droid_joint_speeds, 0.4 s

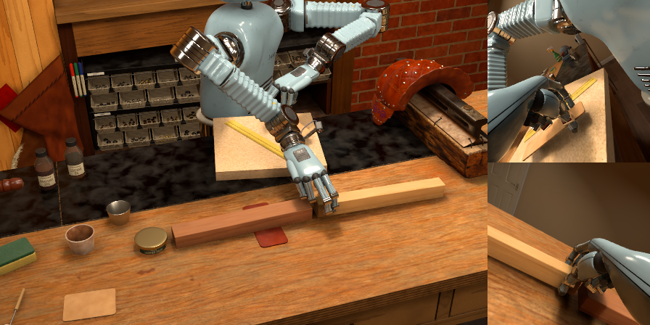R joints -39 128 17 117 26 -54 138, 533 -469 955, 28 0 -96, 68 -71 20, 34, tips 17 64 127, 26 116 127, 6 115 127, -10 65 57, -22 63 51. L joints 90 43 -72 127 111 -38 -26, 245 -146 990, -5 -8 -100, 47 88 -10, 33, tips 16 -65 127, 26 -115 127, 8 -115 128, -10 -64 58, -22 -63 51. Torso joints 340. Camera 1021 -1710 1927, -42 73 -54, 87 48 -3

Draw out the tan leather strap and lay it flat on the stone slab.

[0.03, -0.01, -0.01, 0.01, 0.01, 0.00, -0.02, 0.82, 0.000, 0.000, 0.000, 0.000, 0.000, 0.000, 0.000, 0.000, 0.000, 0.000, 0.000, 0.000, 0.000, 0.000, 0.000, 0.55, -0.53, -0.28, -0.14, -0.73, 0.35, 1.19, 0.83, 0.000, 0.000, 0.000, 0.000, 0.000, 0.000, 0.000, 0.000, 0.000, 0.000, 0.000, 0.000, 0.000, 0.000, 0.000, -0.004]
